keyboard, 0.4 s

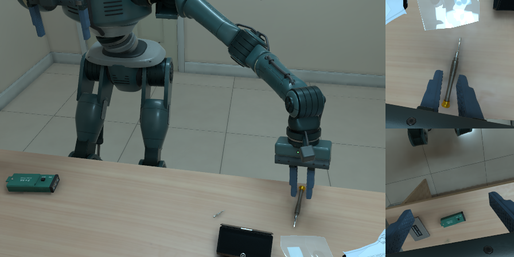R -320 321 851, 0 100 0, 99 0 -17, 110. L 243 579 564, 8 96 -26, -91 18 38, 22. Camera 631, 0 58 81, 100 0 0

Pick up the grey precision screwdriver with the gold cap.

L> a7 f28 s16 k1
